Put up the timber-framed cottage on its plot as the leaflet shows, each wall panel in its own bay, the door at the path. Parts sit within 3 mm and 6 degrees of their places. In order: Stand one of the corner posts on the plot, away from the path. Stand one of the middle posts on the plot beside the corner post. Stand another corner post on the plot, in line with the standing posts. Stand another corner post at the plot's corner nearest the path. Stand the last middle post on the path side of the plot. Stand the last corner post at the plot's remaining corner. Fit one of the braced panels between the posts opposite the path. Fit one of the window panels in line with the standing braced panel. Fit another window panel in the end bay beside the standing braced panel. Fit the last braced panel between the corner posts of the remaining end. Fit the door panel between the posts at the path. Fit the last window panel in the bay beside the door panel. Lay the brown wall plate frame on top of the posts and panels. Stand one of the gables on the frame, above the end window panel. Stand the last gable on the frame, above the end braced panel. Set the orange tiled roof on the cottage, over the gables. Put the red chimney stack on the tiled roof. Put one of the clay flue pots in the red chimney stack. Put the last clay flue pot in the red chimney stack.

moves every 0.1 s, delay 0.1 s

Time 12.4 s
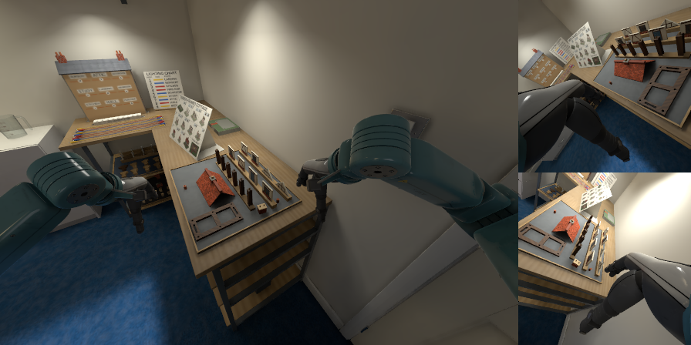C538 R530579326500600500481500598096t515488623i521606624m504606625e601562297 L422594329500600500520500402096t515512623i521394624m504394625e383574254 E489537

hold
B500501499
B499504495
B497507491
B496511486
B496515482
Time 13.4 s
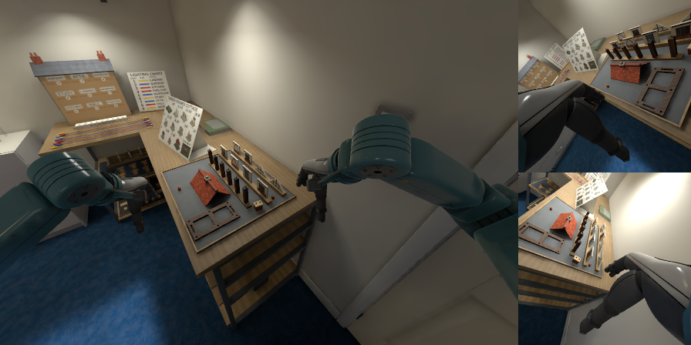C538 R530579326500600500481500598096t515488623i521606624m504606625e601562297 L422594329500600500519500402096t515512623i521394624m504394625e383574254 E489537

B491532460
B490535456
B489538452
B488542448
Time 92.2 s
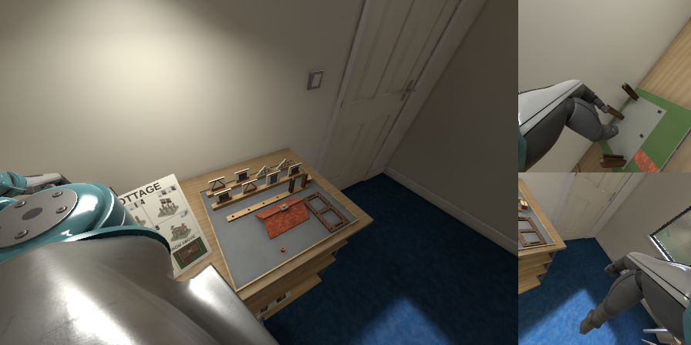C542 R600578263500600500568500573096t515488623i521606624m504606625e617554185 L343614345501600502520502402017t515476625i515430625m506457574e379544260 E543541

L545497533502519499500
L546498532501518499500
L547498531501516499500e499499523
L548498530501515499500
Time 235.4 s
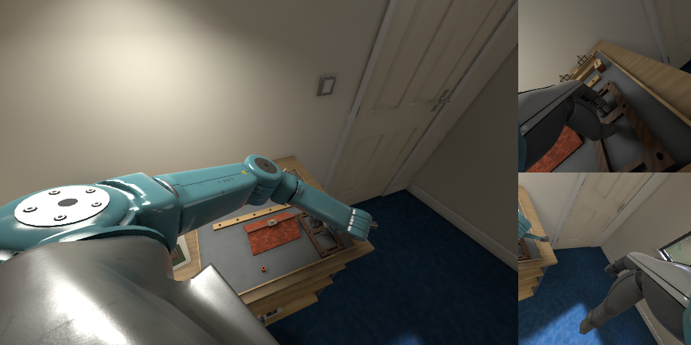C542 R600578263500600500568500573096t515488623i521606624m504606625e617554185 L555650339500600500534500406024t515472624i521434625m504434626e497572324 E543541

Lt500495500i500506500m500506500
Lt500495500i500505500m500506500
Lt500495500i500505500m500506500
Lt501494500i500506500m500506500
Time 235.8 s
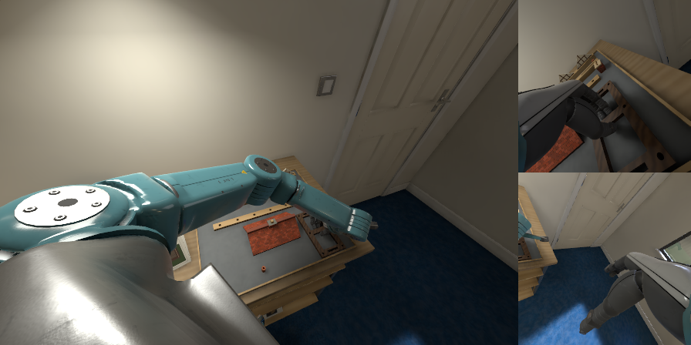C542 R600578263500600500568500573096t515488623i521606624m504606625e617554185 L555650338501600500534500406015t514471625i521440626m504441626e497572324 E543541

Lt501497499i500503499m500501499
Lt501492498i500503499m500502499
Lt502486496i500505498m500503498
Lt502483495i499508497m500505498
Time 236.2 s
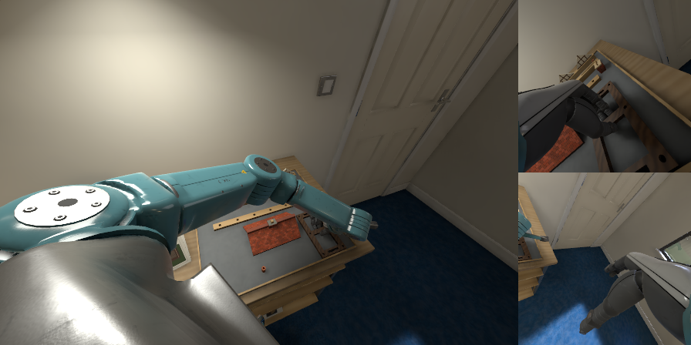C542 R600578263500600500568500573096t515488623i521606624m504606625e617554185 L555650338501600500534500406013t514471625i521443626m504443626e497572324 E543541

L499501501
L499498502i499509497m500506498
L499491501
L499483500
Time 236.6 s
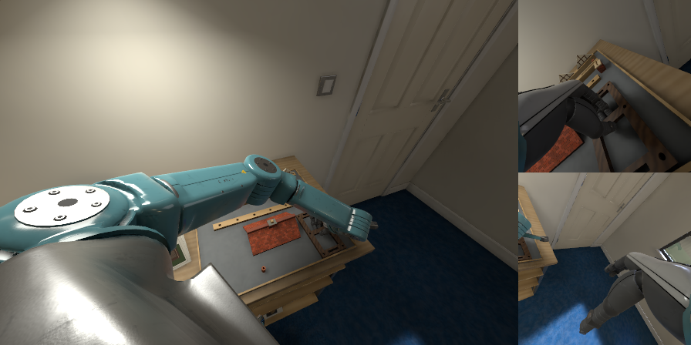C542 R600578263500600500568500573096t515488623i521606624m504606625e617554185 L555649338500600500534500406011t515469625i521443626m504443626e497572324 E543541

L498474501e496484511
L496466503e493479514
L492461506500501500500e488477517
L487459507499502500500
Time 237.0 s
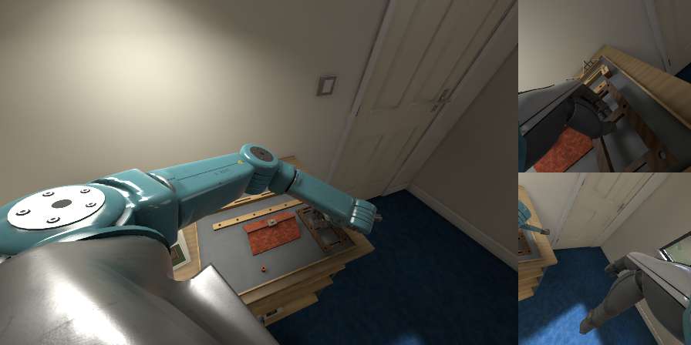C542 R600578263500600500568500573096t515488623i521606624m504606625e617554185 L554639339500600501534500406011t515469625i521443626m504443626e495566328 E543541

L481459510499502500500
L476461513500502501500
L472464515500502501500
L470467515500502500500e466478517
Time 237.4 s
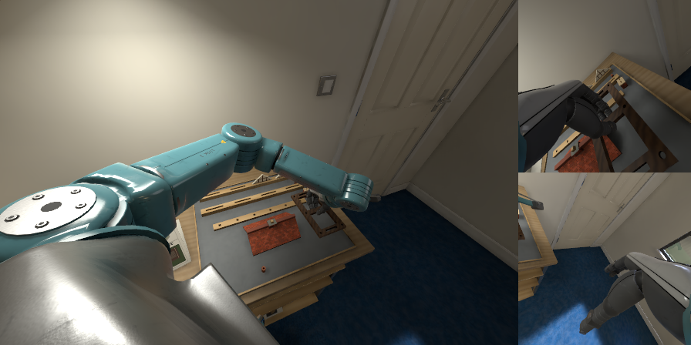C542 R600578263500600500568500573096t515488623i521606624m504606625e617554185 L546622343501600500531500405011t515469625i521443626m504443626e485557337 E543541

L467470516500502500500e465479514
L465472516499502501500e460482512
L464474516e460484509
L462477516t500485496
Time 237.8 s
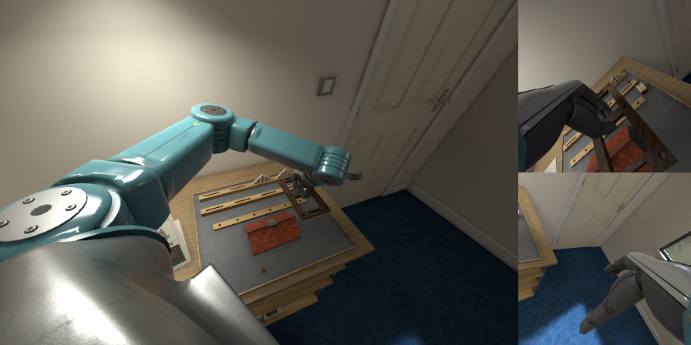C542 R600578263500600500568500573096t515488623i521606624m504606625e617554185 L532608350501600500528500404011t515469625i521443626m504443626e469548343 E543541

L461478516
L460479515
L458481514500499501500
L457482513500497501500
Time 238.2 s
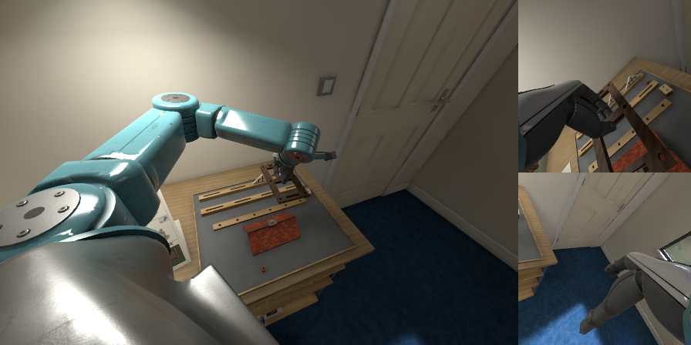C542 R600578263500600500568500573096t515488623i521606624m504606625e617554185 L515599357501600500528500404011t514469625i521443626m504443626e450543345 E543541

L457484513500496500500
L457485512500496500500
L456486511500496500500e458493486
L455487510500495501500
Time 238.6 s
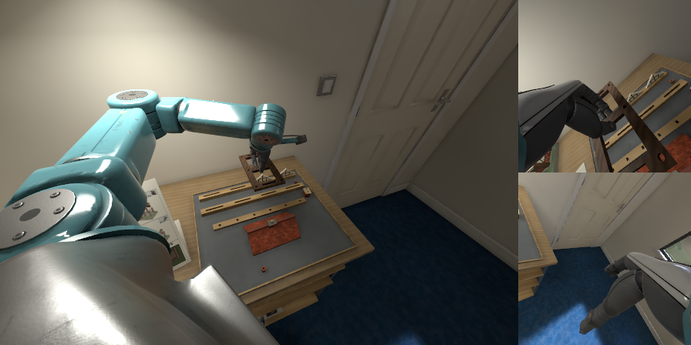C542 R600578263500600500568500573096t515488623i521606624m504606625e617554185 L497592362501600500532500405011t514469625i521443626m504443626e432541341 E543541

L455488509500494501500
L455489508500493500500
L454490507500493500500
L453490507500492500500
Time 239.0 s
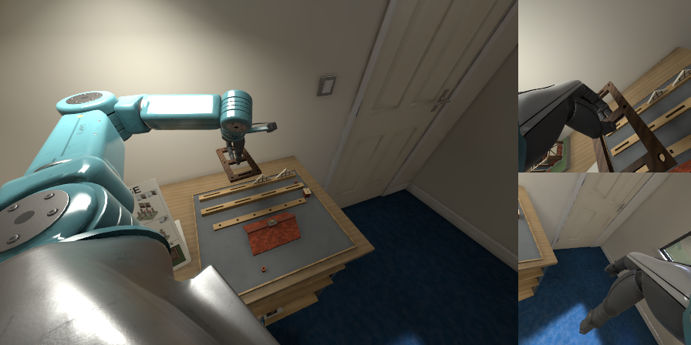C542 R600578263500600500568500573096t515488623i521606624m504606625e617554185 L478587366501600500540500408011t514469625i521443626m504443626e415540333 E543541

L453491506500491501500
L454492504500491501500
L453494503500490500500
L453494503500489500500e477506475
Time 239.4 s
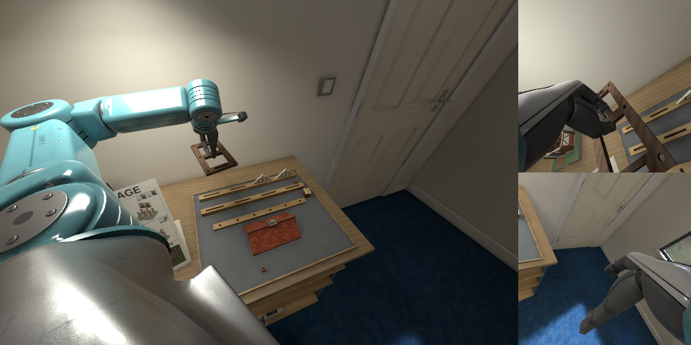C542 R600578263500600500568500573096t515488623i521606624m504606625e617554185 L457583368500600500551500414011t514469625i521443626m504443626e401541323 E543541

L452495502500489501500e480507476
L452496501500489501500e482507475
L453497501500488500500e483506475
L453498500500487500500
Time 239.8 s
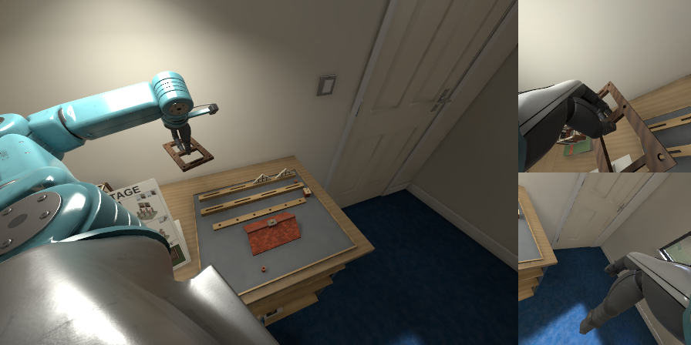C542 R600578263500600500568500573096t515488623i521606624m504606625e617554185 L437580369500600500564500424011t514469625i521443626m504443626e392544311 E543541

L452498499500487500500
L452499498500487501500e488497476
L452500497500486501500e489493477
L453500497500485501500e491490480
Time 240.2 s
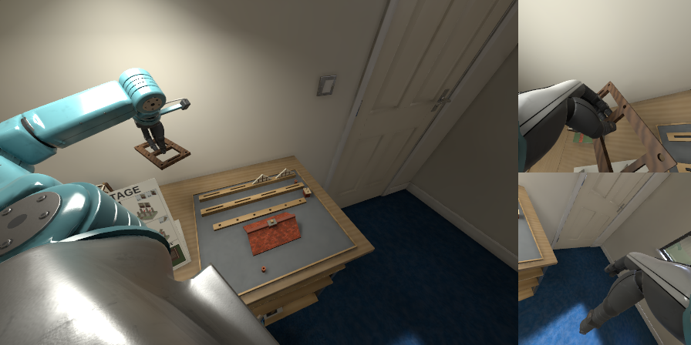C542 R600578263500600500568500573096t515488623i521606624m504606625e617554185 L416580369501600500578499437011t514469625i521443626m504443626e386545301 E543541

L453501497500485500500e493491482
L453503496500485500500
L453504495500485500500
L453505495500485501500
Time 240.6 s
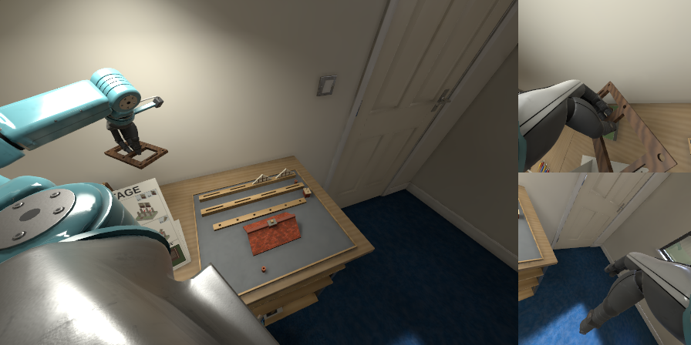C542 R600578263500600500568500573096t515488623i521606624m504606625e617554185 L396581368501600500590499456011t514469625i521443626m504443626e383541293 E543541

L453506494501485501500
L453507494501484501500m501506497
L453508493500484500500
L454510493500484500500e500504500
